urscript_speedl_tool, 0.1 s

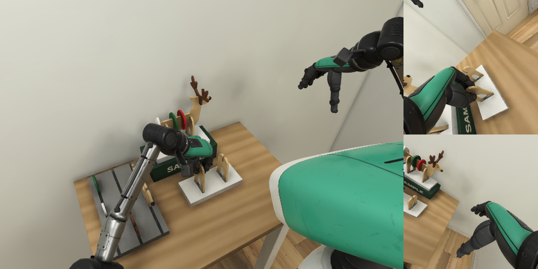R 315 411 594, 0 100 0, -43 0 90, 96, tips 15 -12 123, 21 106 124, 4 106 125, -13 107 122, -28 104 102. L 7 625 516, -1 99 10, -87 4 -49, 2, tips 15 -37 124, 24 -54 126, 6 -54 125, -10 -43 57, -22 -41 52. Base. Camera 730, 1 68 73, 100 -2 0

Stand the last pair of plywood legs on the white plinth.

speedl(in_tool([0.000, 0.000, 0.000, 0.00, 0.00, 0.00]), a=5) # right
rq_move(0) # right
set_thumb([0.000, 0.000, 0.000]) # right
set_index([0.000, 0.000, 0.000]) # right
set_middle([0.000, 0.000, 0.000]) # right
set_ring([0.000, 0.000, 0.000]) # right
set_little([0.000, 0.000, 0.000]) # right
speedl(in_tool([0.003, -0.001, 0.024, 0.00, 0.00, 0.00]), a=5) # left
rq_move(255) # left
set_thumb([0.000, 0.000, 0.000]) # left
set_index([0.000, 0.000, 0.000]) # left
set_middle([0.000, 0.000, 0.000]) # left
set_ring([0.000, 0.000, 0.000]) # left
set_little([0.000, 0.000, 0.000]) # left
set_base([0.000, 0.000, 0.00])
